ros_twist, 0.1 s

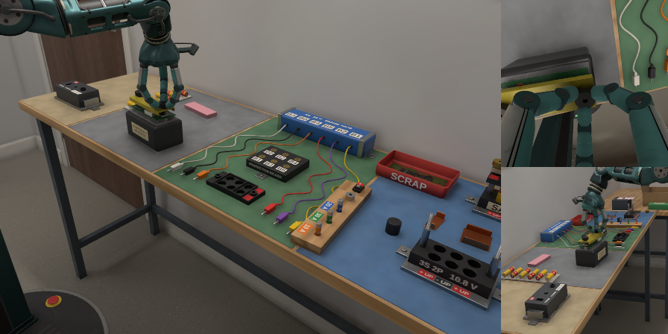R 241 436 922, 3 -5 -100, 59 -80 6, 19, tips 0 -18 151, 16 9 152, -15 9 151. Base. Camera 917 -247 1272, -45 74 -49, 85 53 2

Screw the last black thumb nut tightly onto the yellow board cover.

twist: {linear: {x: 0.002, y: 0.000, z: -0.004}, angular: {x: 0.00, y: -0.05, z: -2.10}}
gripper: {position: 0.004}
thumb: {thumb_x: 0.000, thumb_y: 0.000, thumb_z: 0.000}
index: {index_x: 0.000, index_y: 0.000, index_z: 0.000}
middle: {middle_x: 0.000, middle_y: 0.000, middle_z: 0.000}
cmd_vel: {linear: {x: 0.000, y: 0.000}, angular: {z: 0.00}}
